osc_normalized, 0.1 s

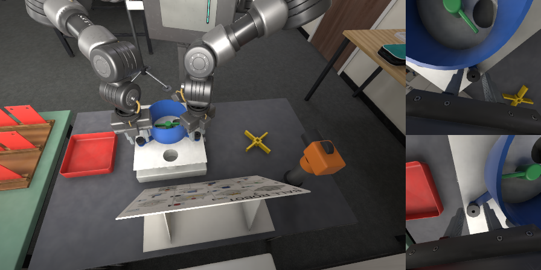R 582 -82 131, 0 0 -100, -38 93 0, 40. L 523 109 130, 1 0 -100, -78 63 0, 40. Base. Camera 907 162 667, -58 -5 -81, -15 99 5

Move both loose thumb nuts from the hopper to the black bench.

[0.000, -0.002, -0.006, -0.004, -0.003, -0.066, 0.28, 0.002, -0.003, 0.001, 0.001, 0.004, -0.068, 0.27, 0.000, 0.000, 0.000]
